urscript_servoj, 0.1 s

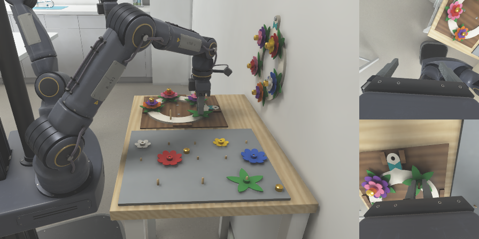R joints -25 44 -4 72 -16 72 46, 537 -51 33, 0 0 -100, -31 -95 0, 16. L joints -17 -11 -2 91 -20 104 10, 299 278 251, 0 0 -100, 0 -100 0, 110. Torso joints 401. Base. Camera 127 -875 473, 33 82 -47, 93 -37 1
servoj([-0.4373, 0.7693, -0.0758, 1.2628, -0.2858, 1.2546, 0.8061]) # right
rq_move(218) # right
servoj([-0.2910, -0.1858, -0.0344, 1.5810, -0.3560, 1.8231, 0.1811]) # left
rq_move(0) # left
set_torso([0.401])
set_base([0.000, 0.000, 0.0000])

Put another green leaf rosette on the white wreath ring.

servoj([-0.4364, 0.7743, -0.0764, 1.2670, -0.2862, 1.2465, 0.8075]) # right
rq_move(202) # right
